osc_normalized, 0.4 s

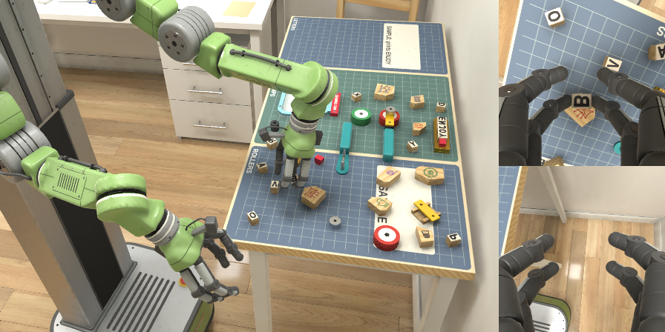R 512 -247 133, 60 14 -79, 23 -97 0, 57, tips 18 -37 146, 18 36 147, -18 36 147, -18 -36 147. L 533 73 91, -20 -10 -98, -45 89 0, 30, tips 18 23 147, 18 -23 147, -18 -18 148, -18 18 148. Base. Camera 776 -738 916, -28 68 -68, 94 33 -6

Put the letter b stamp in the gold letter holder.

[0.000, 0.000, 0.000, 0.000, 0.000, 0.000, 0.10, 0.000, 0.000, 0.000, 0.000, 0.000, 0.000, 0.000, 0.000, 0.000, 0.000, 0.000, 0.000, -0.069, 0.253, 0.003, -0.005, 0.010, -0.739, 0.52, 0.000, 0.000, 0.000, 0.000, 0.000, 0.000, 0.000, 0.000, 0.000, 0.000, 0.000, 0.000, 0.000, 0.000, 0.000]
